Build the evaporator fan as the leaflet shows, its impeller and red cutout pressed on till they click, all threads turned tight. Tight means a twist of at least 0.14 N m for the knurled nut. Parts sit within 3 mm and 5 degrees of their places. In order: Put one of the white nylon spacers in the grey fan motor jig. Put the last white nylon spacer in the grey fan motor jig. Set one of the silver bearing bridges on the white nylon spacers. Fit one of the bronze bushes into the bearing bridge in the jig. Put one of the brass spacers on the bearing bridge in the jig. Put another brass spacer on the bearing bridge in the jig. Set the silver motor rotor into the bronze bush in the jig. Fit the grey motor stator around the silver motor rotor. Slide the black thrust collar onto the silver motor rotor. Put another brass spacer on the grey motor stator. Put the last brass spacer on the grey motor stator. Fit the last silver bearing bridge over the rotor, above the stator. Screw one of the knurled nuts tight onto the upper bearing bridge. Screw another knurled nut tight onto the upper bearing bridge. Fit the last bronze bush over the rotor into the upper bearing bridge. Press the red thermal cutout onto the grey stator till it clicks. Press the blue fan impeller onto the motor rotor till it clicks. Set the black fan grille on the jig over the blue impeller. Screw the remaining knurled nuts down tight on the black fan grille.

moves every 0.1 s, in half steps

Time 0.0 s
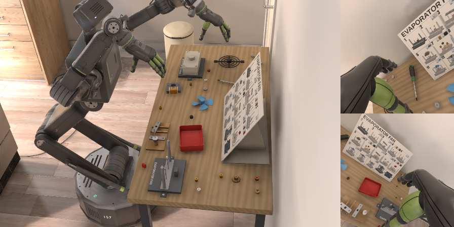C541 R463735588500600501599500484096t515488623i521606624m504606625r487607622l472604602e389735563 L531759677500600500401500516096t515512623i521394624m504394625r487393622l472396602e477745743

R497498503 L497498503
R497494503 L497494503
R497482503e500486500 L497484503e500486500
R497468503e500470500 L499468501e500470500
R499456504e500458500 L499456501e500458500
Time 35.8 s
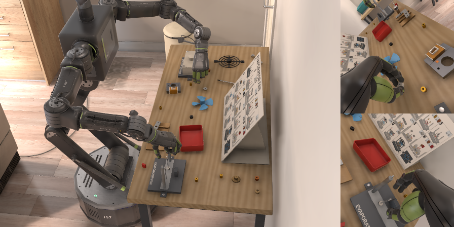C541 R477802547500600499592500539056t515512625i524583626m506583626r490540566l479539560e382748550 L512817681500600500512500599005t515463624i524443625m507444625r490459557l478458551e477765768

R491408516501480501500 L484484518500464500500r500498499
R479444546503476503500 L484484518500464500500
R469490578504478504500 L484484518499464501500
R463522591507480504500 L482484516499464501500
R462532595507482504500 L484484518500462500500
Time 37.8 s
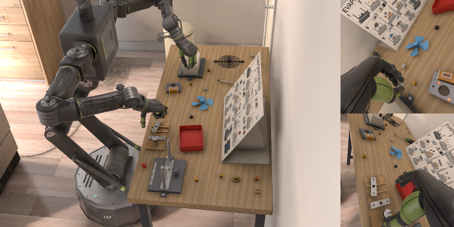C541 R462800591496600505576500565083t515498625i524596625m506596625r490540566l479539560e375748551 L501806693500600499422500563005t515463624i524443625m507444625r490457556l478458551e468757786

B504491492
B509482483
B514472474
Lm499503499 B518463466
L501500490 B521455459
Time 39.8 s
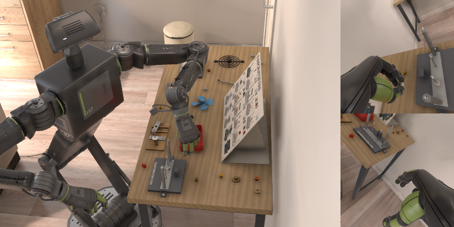C541 R411799480499600506598500519083t515498625i524596625m506596625r490540566l479539560e315747488 L495806550500600499463500593005t515463624i524443625m506444625r490457556l478458551e512757647

R500498503
hold
hold
Li498507498
hold
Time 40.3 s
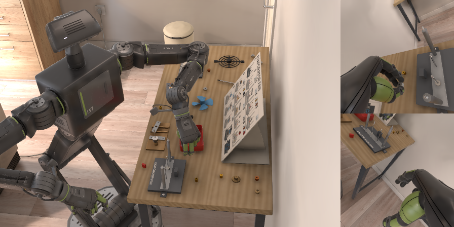C541 R411800480499600506598500519083t515498625i524596625m506596625r490540566l479539560e316748488 L495806549500600500463500593005t515463624i524443625m506444625r490457556l478458551e512758646

hold
L486490492500494500500
L468482479500486500500
L452476467500480500500t501494498i499505498m500502499
L442472460500476500500r500500501
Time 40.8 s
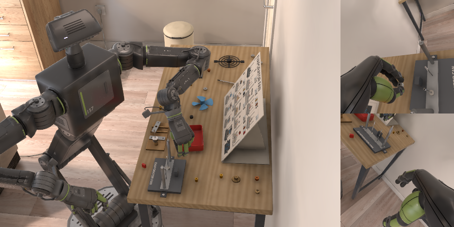C541 R412800480498600506598500519083t515498625i524596625m506596625r490540566l479539560e316748488 L487802544500600500453500588005t515463624i524443625m506444625r490457556l478458551e513758638

L436468455500472500500
L437472456500472500500l500500501e488484389
L449492467500478500500t502492497i499505498e486496414
L465516479500486500500t502491497i499506498r500500499l501500500e486512444
L484530494500492500500t502492498i499505498l500500499e490516472
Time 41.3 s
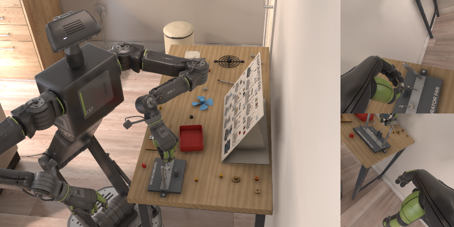C541 R411800480499600506598500519083t515498625i524596625m506596625r490540566l479539560e316748488 L474801535500600500437500577005t515463624i524443625m506444625r490457557l478458552e510757614

L497528500t501494499e497516494
L500516503r500500501
Ll501500501
Li499504499
hold
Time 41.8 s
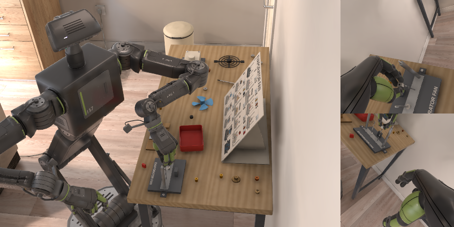C541 R412800480499600506598500519083t515498625i524596625m506596625r490540566l479539560e316747488 L474804535500600500436500577005t515464624i524443625m506444625r490457557l478458552e509760613

hold
L500498503
L500500503
L500506500
L499506499
hold
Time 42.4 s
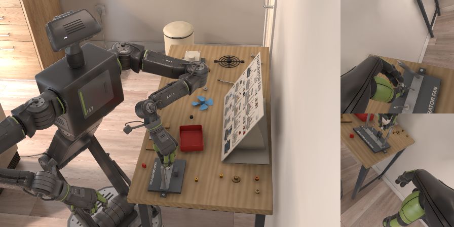C541 R411800480499600506598500519083t515498625i524596625m506596625r490540566l479539560e316747488 L474805534500600500436500577005t515463624i524443625m506444625r490457557l479458552e509760613

hold
hold
L500502503
L500504503
L500504503
L500504503
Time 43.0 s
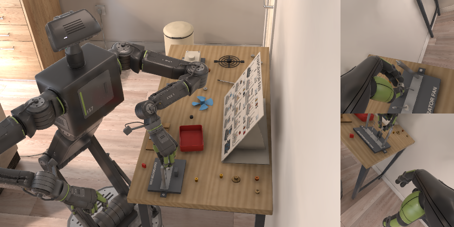C541 R411800480499600506598500519083t515498625i524596625m506596625r490540566l479539560e316747488 L474806534500600500436500577005t515463624i524443625m506444625r490457557l479458552e509761613

L500504503
L500502503
L500500503
hold
hold
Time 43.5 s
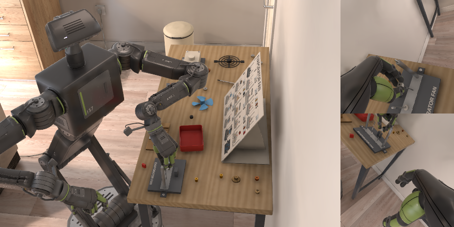C541 R411800480499600506598500519083t515498625i524596625m506596625r490540566l479539560e316747488 L474807534500600500436500577005t515463624i524443625m506444625r490457557l479458552e509761613

L500508503
L500520503
L502534504
L500546503
L500550503
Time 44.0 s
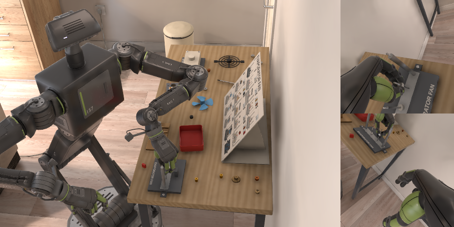C541 R411800480499600506598500519083t515498625i524596625m506596625r490540566l479539560e316747488 L474816534500600500436500577005t515464625i524443625m506444625r490457557l479458552e508766614

L500548503
L500536503e497516503
L500526503e499508499
L500516503
L500510503t501495499i499504499m500501500
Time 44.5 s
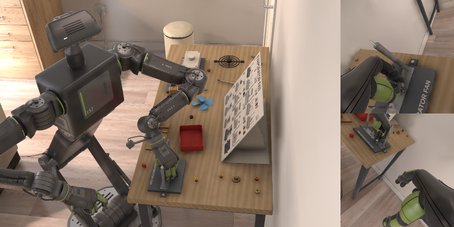C541 R411800480499600506598500519083t515498625i524596625m506596625r490540566l479539560e316748488 L474824534500600500436500577005t515464625i524443625m506444625r490457557l479458552e507770614

L500504503t500498500i500501500
Lt500501500i500499500m500499500
L500502503501500501500t500503500i500497500m500497500
Lt500506500i500495500m500494500
Lt500509500i500492500m500492500r500500502l500501501
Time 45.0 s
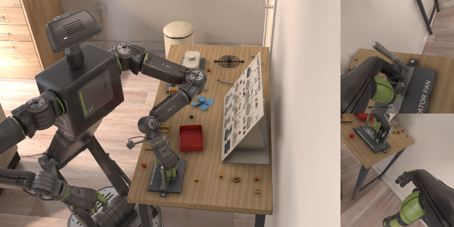C541 R411800480499600506598500519083t515498625i524596625m506596625r490540566l479539560e316748488 L474824534500600500436500577010t515465624i524440625m506441625r490457557l479458552e507770614

Lt500510500i500491500r500502506l501503503
Lt500509500i500492500r500501504l500501503
Lr500500503l500501502
Lt500502500r500500502l500500502
Lt500498500i500498500
Lt500497500m501500500r500500502l500500502
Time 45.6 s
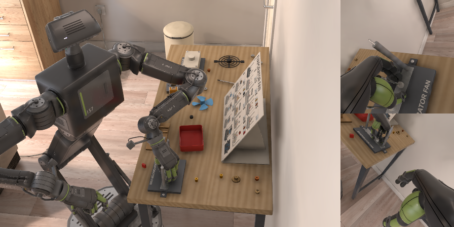C541 R411800480499600506598500519083t515498625i524596625m506596625r490540566l479539560e316748488 L474824534500600500436500577027t515475624i524431625m506435625r490458564l478461557e507771614

Lt500497500i500499500r500500502l500500502
Li500499500r500501502l500500503
Lt501494499i500502500m500503499r500501500l501500501
R502496507 L500496503t501489497i500504499m499505498r500500497l501500498
R510492525500496500500 L500474503
R522484547500492500500 L500448503i500504499r500500497l501500497
R533478571500490500500 L499432504r500500497l500500498
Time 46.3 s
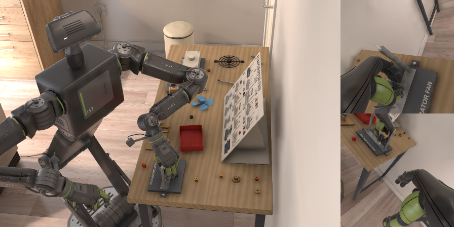C541 R413799483498600506598500521083t515498625i524596625m506596625r490540566l479539560e317748486 L474821534500600501436499577012t516464622i524435624m506439623r490459563l479461556e508768614

R538474586500488500500 L503424506t499511502i500496501m500492502r500500502l500500502e510458498
R541470595501486501500 L518424516500502500500t499511503r500500502e513452515
R542470596501486501500 L535430530500504500500l500500502e519456545
R544472597503486500500 L551436545500504500500r499500502l500500502e520462570
R544470597501486499500 L563438553500504500500e516462583
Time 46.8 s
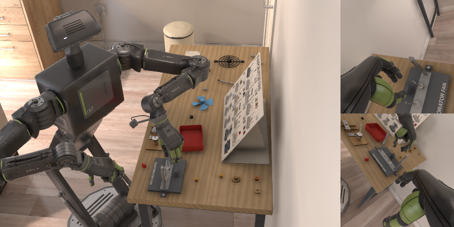C541 R425791509497600507594501533083t515498625i524596625m506596625r490540566l479539560e331747478 L481801540500600500438500578028t515474624i524431625m506432625r490459564l479461558e512757622

R542474599501486499500 L567440557500506500500r500500502e511464592
R540482599501486501500 L567440557500506500500r500501501e504470590
R535494600501480501500 L569438555500506500500e498470588
R531508599503474500500e614496485 L567440554500504500500e496472581
R527522601504470501500e617504494 L562444551500504500500
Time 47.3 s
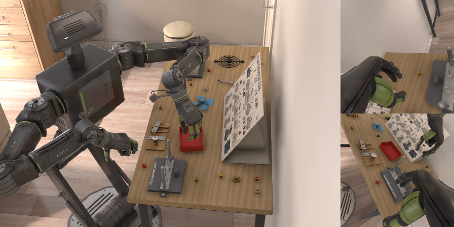C541 R436789535495600507587501549083t515498625i524596625m506596625r490540566l479539560e359745470 L500785554499600500442499581028t515475625i524431625m506432625r490460566l479461559e513748646

R524530601503468503500e622510501 L556448546499504499500
R522534597503468503500e621520510 L541462535500504500500
R522534597504468501500e618518522 L529472524
R521534598504470501500e616524533 L513486512
R521532598503470500500e614524542
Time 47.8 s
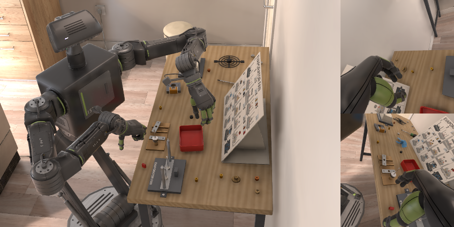C541 R443798562490599508569501573083t515498625i524596625m506596625r490540566l479539560e392749474 L511776562499600500444500583028t515475625i524431625m506432625r490460566l479461559e510746657

R524534595503470500500e607528552
R527536595504470501500
R531536594503472503500
R535540589503476503500
R540540586501480501500
